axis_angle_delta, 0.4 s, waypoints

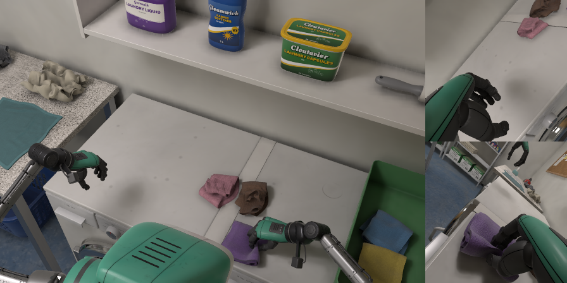R 431 -146 879, 4 29 -96, 14 95 29, 6, tips 16 35 124, 21 57 126, 4 55 126, -12 50 122, -28 50 109. L 450 377 1006, 1 -1 -100, -87 50 -1, 38, tips 15 -20 125, 21 -73 125, 4 -73 125, -13 -73 122, -27 -75 110. Base. Camera -271 -184 2066, 67 17 -72, 25 -97 0

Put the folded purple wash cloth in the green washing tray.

right position: 0.3 1.1 4.9; rotation: -1.00 -0.01 -0.04 1.9; gripper: 0.0; thumb: 0.1 1.9 -0.7; index: -0.1 -1.2 -0.4; middle: 0.0 -0.6 -0.3; ring: 0.0 -0.1 0.0; little: 0.0 0.0 0.0
left position: 0.0 0.0 0.0; gripper: 3.8; thumb: 0.0 0.1 0.0; index: 0.0 0.0 0.0; middle: 0.0 0.0 0.0; ring: 0.0 0.0 0.0; little: 0.0 0.0 0.0
base: 0.0 0.0 0.0
